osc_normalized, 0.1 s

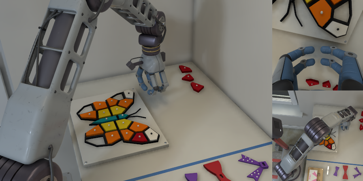R 740 445 837, -1 0 -100, -24 97 0, 13, tips 18 -15 131, 18 15 130, -18 15 131, -18 -15 131. Base. Camera 411 -519 1468, 23 82 -52, 95 -30 -5

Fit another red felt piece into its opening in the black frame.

[0.172, 0.006, -0.001, 0.000, 0.000, -0.106, 0.78, 0.000, 0.000, 0.000, 0.000, 0.000, 0.000, 0.000, 0.000, 0.000, 0.000, 0.000, 0.000, 0.000, 0.000, 0.000]
